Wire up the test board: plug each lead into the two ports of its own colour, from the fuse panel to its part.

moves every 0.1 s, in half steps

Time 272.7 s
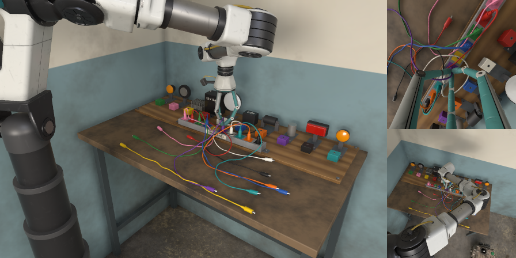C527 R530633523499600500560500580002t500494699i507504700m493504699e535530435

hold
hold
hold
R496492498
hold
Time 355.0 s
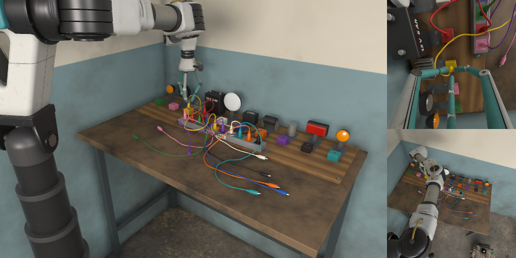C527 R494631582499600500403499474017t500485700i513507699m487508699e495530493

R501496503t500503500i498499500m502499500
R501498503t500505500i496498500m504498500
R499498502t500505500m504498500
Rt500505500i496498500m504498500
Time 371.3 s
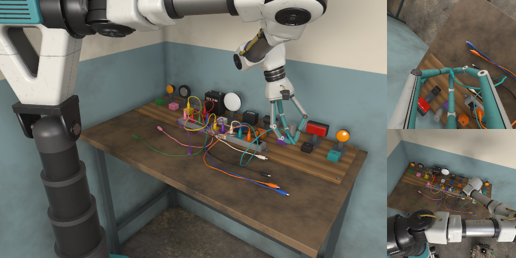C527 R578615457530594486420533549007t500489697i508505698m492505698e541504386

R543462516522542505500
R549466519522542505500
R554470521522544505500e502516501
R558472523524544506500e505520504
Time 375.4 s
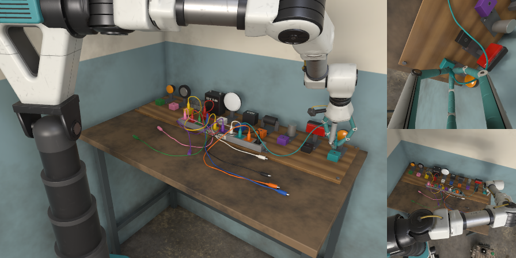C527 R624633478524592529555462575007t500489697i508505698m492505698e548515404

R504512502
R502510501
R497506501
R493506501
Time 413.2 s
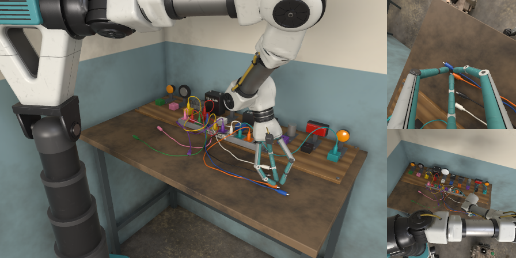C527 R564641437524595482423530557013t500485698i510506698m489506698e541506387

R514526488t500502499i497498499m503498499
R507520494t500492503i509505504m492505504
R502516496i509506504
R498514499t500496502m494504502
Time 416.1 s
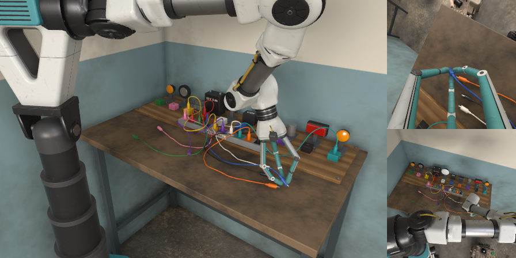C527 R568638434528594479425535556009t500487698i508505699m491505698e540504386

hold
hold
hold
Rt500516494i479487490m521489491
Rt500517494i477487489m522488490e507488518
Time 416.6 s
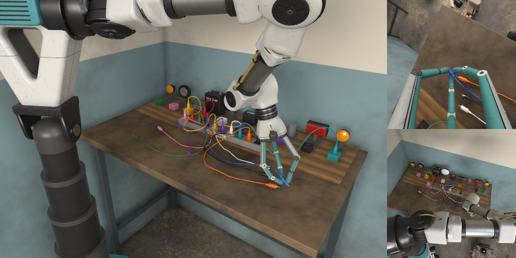C527 R568638434528594479425535556008t500488698i508505699m492505698e540504385

Rt500518493i476486488m523487489e511480531
Rt500519493i475485487m524486488e513470536
Rt500519492i474484486m525485487e513470540
Rt500520492i473484486m526485487e512470542
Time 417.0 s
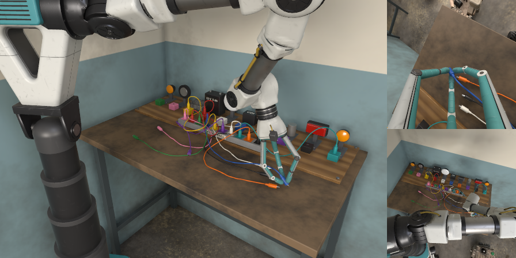C527 R568638434528594478425535556007t500488698i508505698m492505698e542500390

Rt500521492i471483485m528484486e511470540
Re510472542
Re509474539
Re510474543
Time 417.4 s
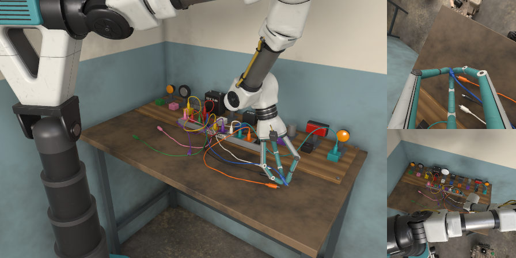C527 R568638434528594478425535556007t500489698i507505698m492505698e543495396

Re509476545
Re508476547
Re507478544
Re506480546
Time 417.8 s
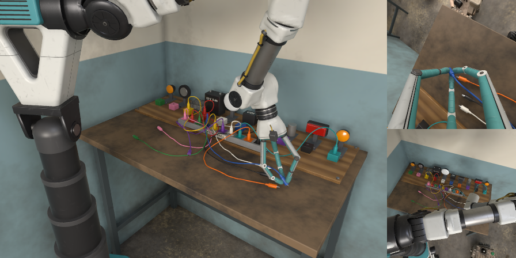C527 R568638434528594478425535556007t500489698i507505698m492505698e544491403

Re505480544
Re505482544
Re504482545
Re504482547
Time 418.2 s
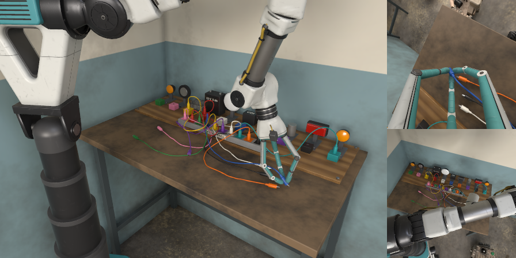C527 R568638434528593478425536556007t500489698i507505698m492505698e545487409

Rt500521491i471482484m528484485e503482549
Re502484551
Re501484553
Re500486555
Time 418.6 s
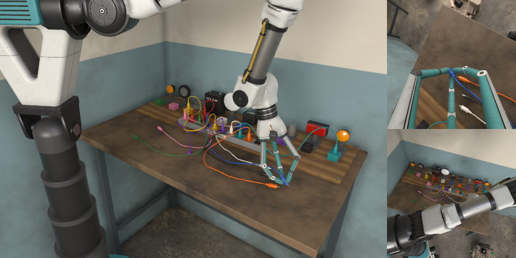C527 R568638434528593478425536556007t500489697i507505698m492505698e545484417

Re500486556
R494486504e496478550
R488462508e486460542
R474436519504506502500e475436537
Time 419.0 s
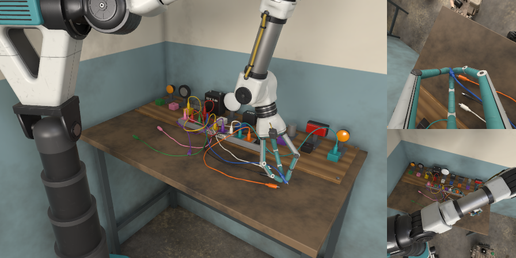C527 R567635435528593478425536556007t500489697i507505698m492505698e544480425

R457418534513518501500e463418525
R439410550519528502500e458414512
R427414564523536503500e457422499
R420420574524538504500
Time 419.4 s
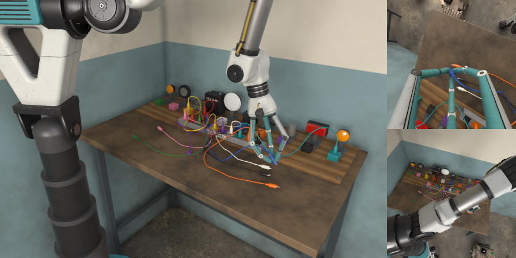C527 R558622444525596484434529569007t500489697i507505698m492505698e538466427

R418430584524538504500
R419436591524538504500
R422442599523536503500
R428448606523536503500e481472520
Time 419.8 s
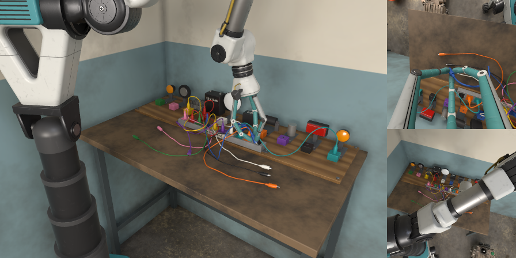C527 R546613459520598492449518584007t500489697i507505698m492505698e533459425

R435452611524538504500e464454574
R441458616525538502500e459454589
R447464623526540505500
R454470626526540505500
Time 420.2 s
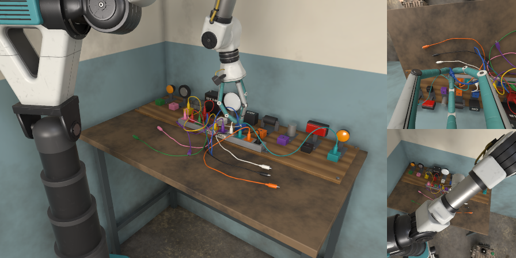C527 R537607478518598500468506595007t500489697i507505698m492505698e527452436

R470474626528540506500
R484478624529540504500
R495484622529542504500
R506490618529542504500
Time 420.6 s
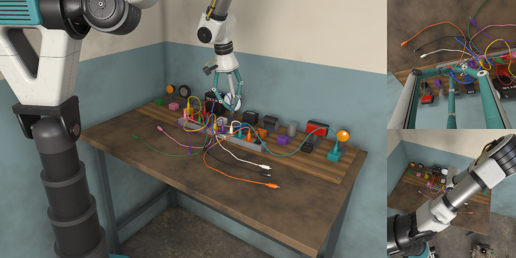C527 R534604498517598511490491599007t500489697i507505698m492505698e530456438

R514494613527542503500e546564500
R521500607527542503500e548572501
R529506600528542501500e548580499
R532512592530542502500e551588494
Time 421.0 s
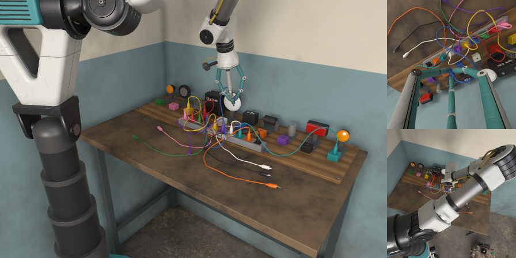C527 R538604516519596520513477596007t500489697i507505698m492505698e537466439

R535516585530540502500e550596489
R535520576530540502500e548602486
R534524567529540504500
R532528557529542504500t500520493m528483485
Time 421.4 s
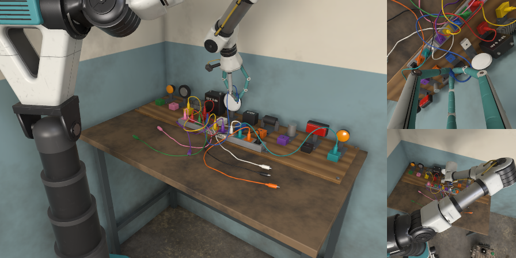C527 R544608529523593530534464587007t500489697i507505698m492505698e544480438

R530530548529542504500
R527538538525538502500
R525546533520530500500
R520554524513520499500t500523490i470483484e508550527
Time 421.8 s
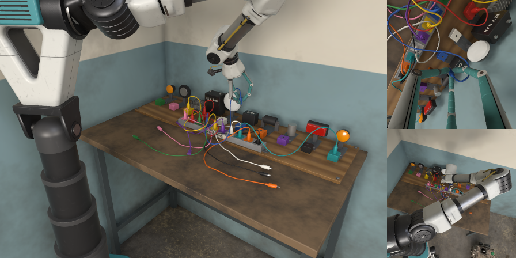C527 R549614536529589536550454573007t500488698i507504698m492505698e548495437

R513554516e500528539
R503546508e499518532
R497530503e500512515
Re501510503
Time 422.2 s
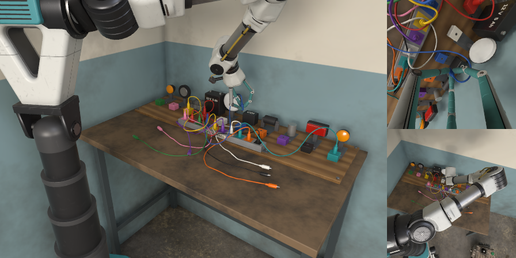C527 R550621538530588537553452571007t500489697i507505698m492505698e548499443

R496502498
hold
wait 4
R497496497
hold
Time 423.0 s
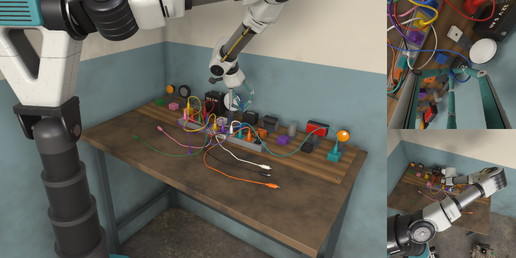C527 R550621538530588537552452571007t500489697i507505698m492505698e548499443

hold
hold
R494516498498500504500
R491534496497498507500
R489548495495498511500
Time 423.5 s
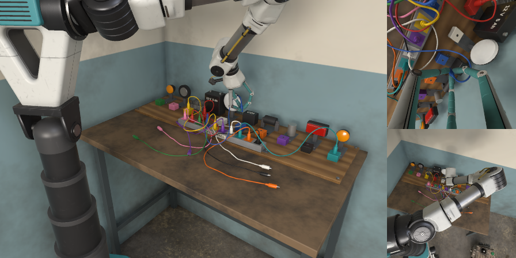C527 R550623537529589536553454571007t500489697i507505698m492505698e548500444

R493552497493498510500t500522492i471483485m527484486
R495546496494498508500
R498538499
R501528498
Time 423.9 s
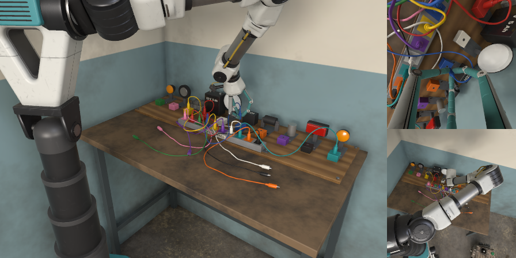C527 R549631537524591534554458573007t500489698i507505698m492505698e547501449

R504518500
R506512501
R506508502
R502508501
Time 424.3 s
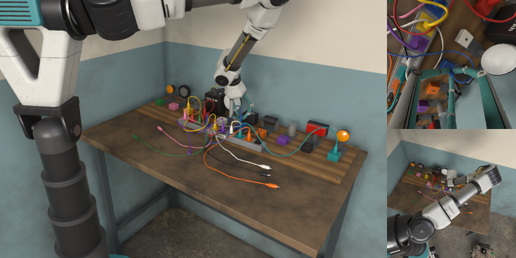C527 R550635537523591534554459573007t500489698i507505698m492505698e547503450

R496506500
R494504498
R496504494
R500504496
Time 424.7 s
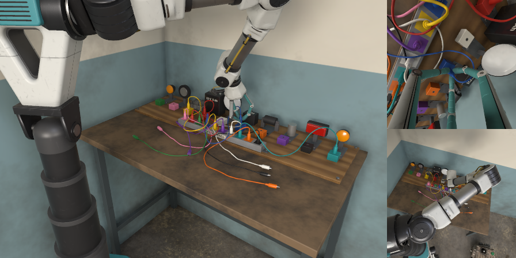C527 R550636538524591534554459573007t500489698i507505698m492505698e547503451

R503504499
R500506500
R494506499
R495508496
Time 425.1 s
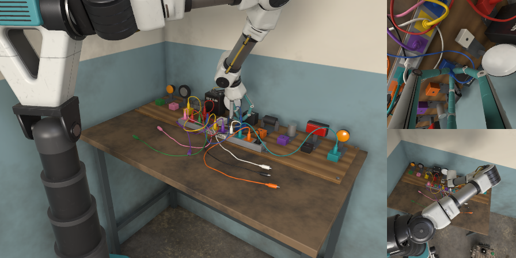C527 R550636538524591534554459573007t500489698i507505698m492506698e547503451

R497508492
R501508494
R502508496
R502510496
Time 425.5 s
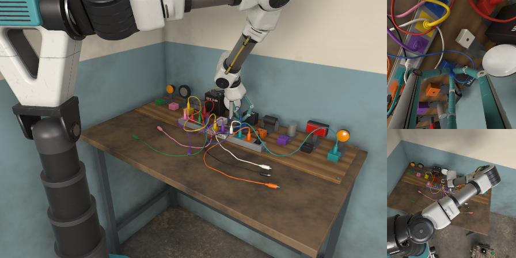C527 R550636537524591534554458573007t500490698i507506698m492506698e547504451

R499510497
hold
hold
Rt500520492m526482487
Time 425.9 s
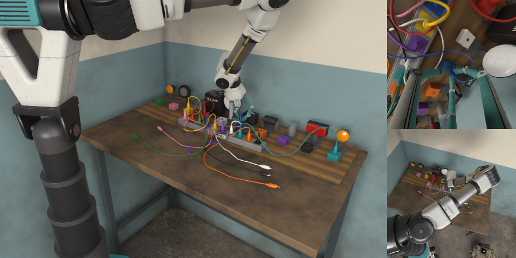C527 R550637538524591534554458573007t500490697i507506698m493506698e547504451

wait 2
R502504494501500507500t500518493i475483487m523483488
R505502493503500514500t500516494i477484489m521484490
R507502494503500519500t500515494i478485489m520485490
R509500495505500519500t500515495i479486490m519486491
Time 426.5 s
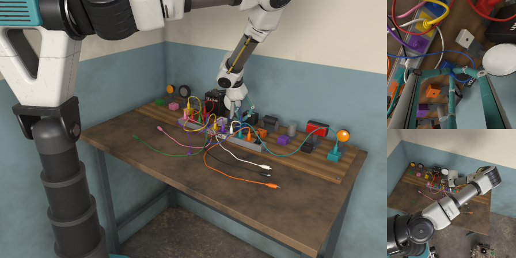C527 R550636537519592535556461573007t500489698i508505699m492506698e548504449

R506504496503500514500t500514495i479487490m518487492
R502508494i480487490
R500510496i480488491m517487492
Rt500514495
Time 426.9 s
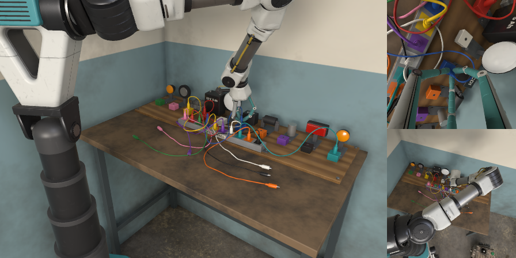C527 R551637537513592537558463572007t500489698i508506699m492506698e548503448

hold
hold
R496502498t500510497i485490494m513490495
R496496498t500503499i495496498m504497498
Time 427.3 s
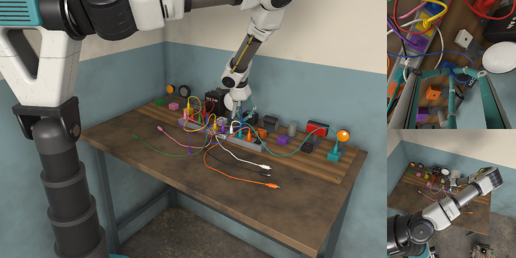C527 R551637537513592536558463572007t500489698i507506699m492506698e548503448

Rt500499500i501500500m499500500
R496494498497500501500i500500499m500499500
R496490500487500505500i500500499m500499500
R497484501476500509500m501500500
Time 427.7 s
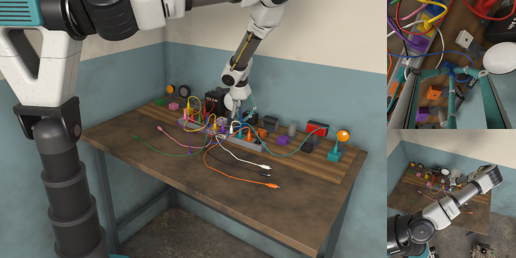C527 R550636537512594533559467573011t500488698i509507698m490507698e547501449

R502480505469500511500e418390659
R505476509470500509500i499499500e407402660
R507474509473502506500m500499499e422438625
R501476509473502508500m501499500e451478579
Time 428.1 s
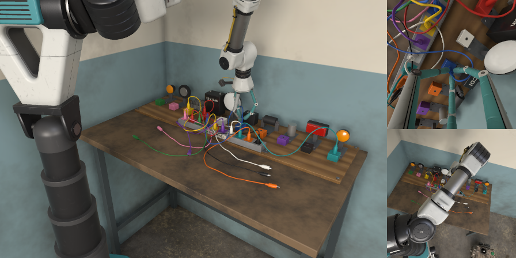C527 R552634538507598518560481578011t500488698i509507699m491507698e535486471

R497476507467500510500i498499500e488520534
R489476504465500515500i499499500e509544508
R489482500472500514500e515546500
R491488496i504502500m498501500
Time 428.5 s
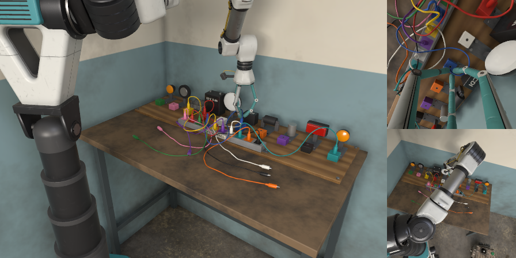C527 R551631538502600504561496579009t500488698i508506699m492507698e534488476

Rt500500501
Rt500498502i503501501m497501501
Ri502500501
Rt500498501m498500501
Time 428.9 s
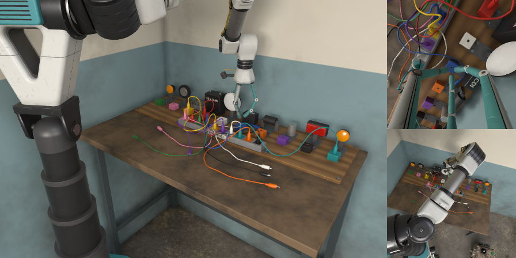C527 R550631538500600500561500579015t500486700i512507700m489508699e534490476

hold
Rt500499500m499500500
hold
Re516520483
Re530536465
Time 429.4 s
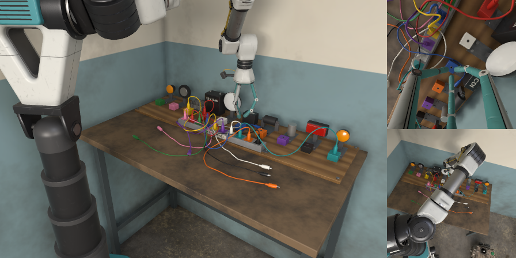C527 R550631538500600500561500579016t500485700i512507700m488508699e534490476

Re542552448
Re542556444
Re537558450
hold
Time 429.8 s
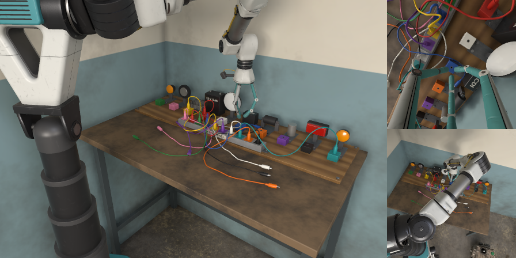C527 R550631538500600500561500579016t500485700i512507700m488508699e540497468

hold
hold
hold
hold
R497492497
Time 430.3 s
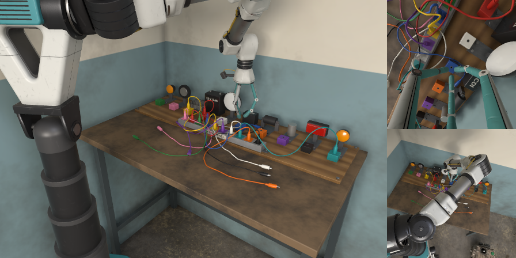C527 R550631538500600500561500579016t500485700i512507700m488508699e542499466

R495470496t500494500i505503500m495503500e497480497
R494442493t500493500i506503500m494503500e498466488
R491410485t500495500i505503500e502448464
R486390472e511450439
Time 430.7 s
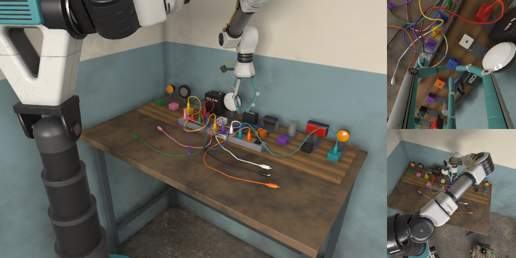C527 R550622537500600501561500579029t500479700i518510700m482511699e542494463

R478380456
R470382439
R462390422
R456404411
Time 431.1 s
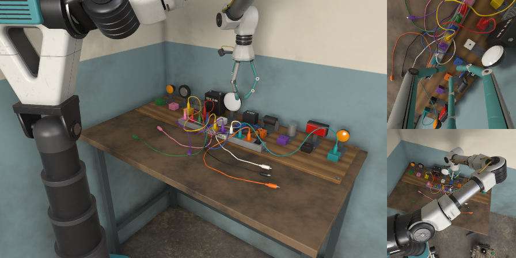C527 R546604527500600501561499579030t500479700i518511700m482511699e545488447

R452422405e521520376
R449438406e507498392
R451452411e498486408
R454462419
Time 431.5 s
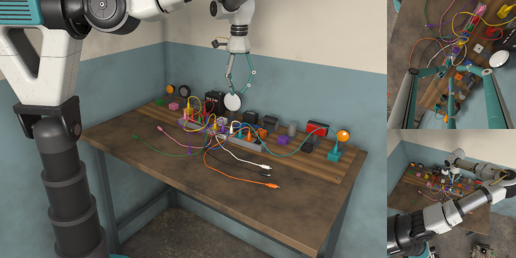C527 R540596515500600501561499579030t500479700i518511700m482511699e547488429

R461472429
R468478438
R477486457
hold
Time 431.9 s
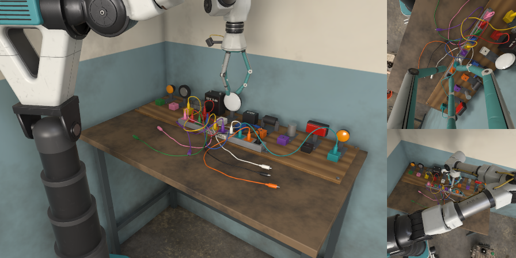C527 R534592504500600501561499579030t500479700i518511700m482511699e544481421

R494496489
hold
hold
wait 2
R495498502500494500500
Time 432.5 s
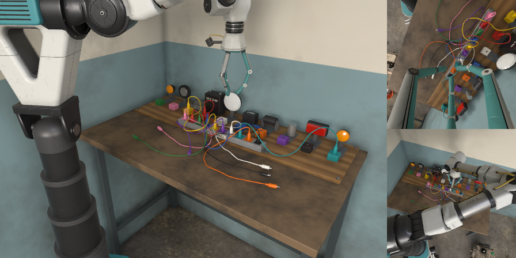C527 R534592503500600500561500579030t500479700i518511700m482511699e544480420

R489500510500482500500
R481502518500466500500e518550510
R476502526500450500500e524572510
R473502532500438500500e528598510
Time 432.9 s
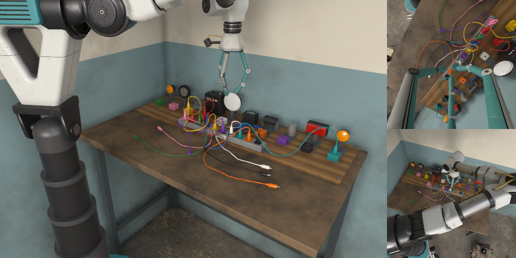C527 R532592505500600500552500585030t500479700i518511700m482511699e546485421

R476498535500428500500e528614510
R483496534501422498500e525632507
R495492526503420499500e519640497
R509492515503422499500e511646490
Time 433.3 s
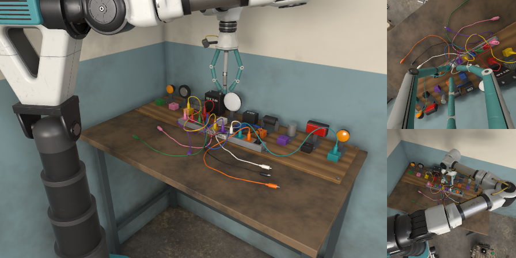C527 R529592511500600500510500599030t500479700i518511700m482511699e550504423

R521490502503430499500e502644481
R531492489501438498500
R538496477499448497500
R539498469499458497500
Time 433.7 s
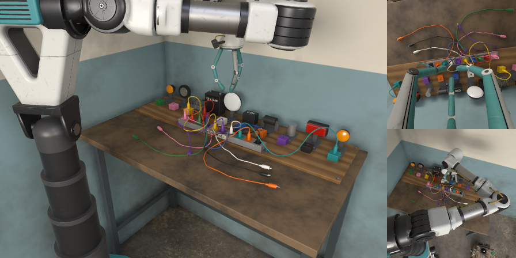C527 R534591511500600501475499597030t500479700i518511700m482511699e550525420

R534500467498468499500
R525500472498478499500
R514500482
hold
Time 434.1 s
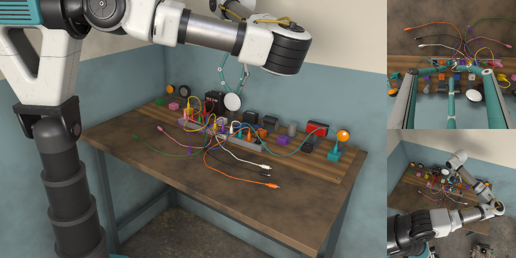C527 R539592507499600501461499592030t500479700i518511700m482511699e548536416

R500498496
hold
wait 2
Re497516503
Re493530506
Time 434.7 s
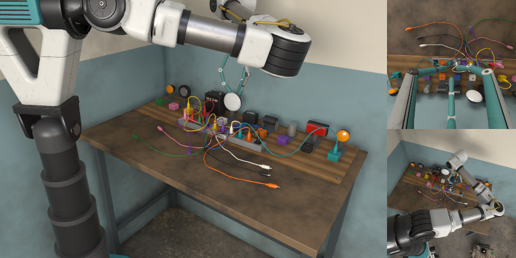C527 R539592506500600500460500592030t500479700i518511700m482511699e548536416

Re488548508
R499496502500500500500e488546512
R511502516e497518518
R528506536e506488531
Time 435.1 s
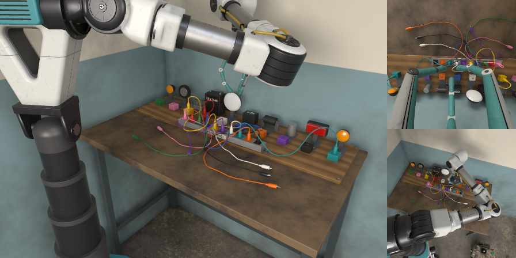C527 R540592507500600500460500592030t500479700i518511700m482511699e546542418

R547514557e512468542
R562522573e508482558
R570534580e500510572
R574544586e487544586
